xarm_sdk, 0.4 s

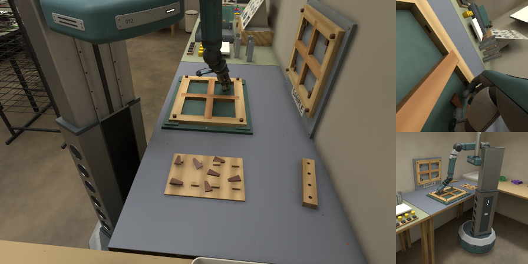R 103 548 816, 33 13 -94, -35 93 1, 14, tips 17 26 106, 17 67 108, 6 44 74. Base. Camera 586 -389 1366, -45 65 -62, 82 58 1
arm.set_servo_cartesian([103.5, 548.4, 816.5, 179.6, 20.6, -159.4])
arm.set_gripper_position(124)
arm.move_thumb(17.0, 26.1, 106.3)
arm.move_index(17.3, 66.6, 108.0)
arm.move_middle(6.1, 43.6, 74.0)
base.move(0.0, 0.0, 0.0)

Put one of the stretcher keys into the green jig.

arm.set_servo_cartesian([103.7, 548.4, 810.4, 179.6, 20.6, -159.4])
arm.set_gripper_position(111)
arm.move_thumb(17.5, 29.2, 106.3)
arm.move_index(17.9, 64.5, 107.7)
arm.move_middle(6.0, 43.3, 74.5)
base.move(0.2, 0.0, 0.0)
